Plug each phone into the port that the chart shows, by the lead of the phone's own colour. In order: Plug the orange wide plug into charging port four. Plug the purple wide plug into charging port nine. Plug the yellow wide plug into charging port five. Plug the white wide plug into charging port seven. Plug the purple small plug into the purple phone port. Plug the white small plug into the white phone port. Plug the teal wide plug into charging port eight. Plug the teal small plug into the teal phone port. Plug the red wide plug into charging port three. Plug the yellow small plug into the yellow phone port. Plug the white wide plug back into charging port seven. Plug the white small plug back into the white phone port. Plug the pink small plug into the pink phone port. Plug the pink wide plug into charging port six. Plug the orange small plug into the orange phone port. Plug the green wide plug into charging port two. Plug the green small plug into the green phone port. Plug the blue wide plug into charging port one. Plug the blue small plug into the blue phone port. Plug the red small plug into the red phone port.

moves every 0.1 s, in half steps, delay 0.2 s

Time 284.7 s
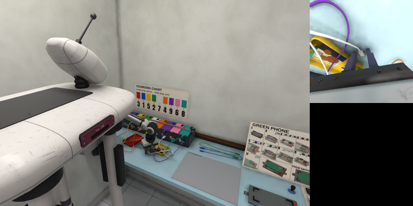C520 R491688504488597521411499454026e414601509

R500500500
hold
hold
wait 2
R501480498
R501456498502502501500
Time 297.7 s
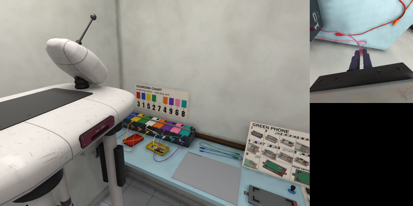C520 R398653575457590503495501400011e385592493

R520418530508574519500e466500472
R518410529514574518500e457510467
R517398528517572518500e456500459
R510380520519564517500e459500458
R505366514522554517500e464492458
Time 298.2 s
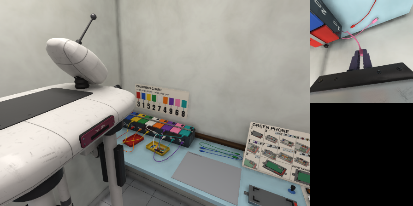C520 R403631583456581539434501425011e380587486

R500360507525542517500e469488458
R495356504525534514500e476492466
R494358498524530511500e479490469
R490362493523528510500e484480468
R491364488522524507500e487492477
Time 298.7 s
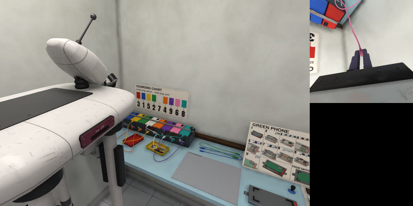C520 R404596585469565569409501458011e371585476

R489370484519520505500e491500486
R489374481518518503500e495488486
R487374477516516505500e500472480
R488372473516514502500e505482494
R487374475516514502500e509490504
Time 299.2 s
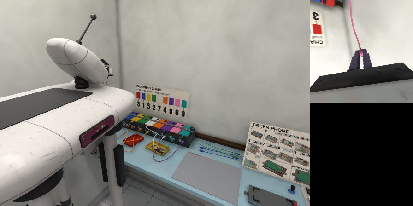C520 R402559581482549585402500479011e368580469

R489382479516514502500e510484503
R490392480513512503500e514476498
R493416482512510501500e512476497
R494444488507506500500e509490504
R495472496504504501500
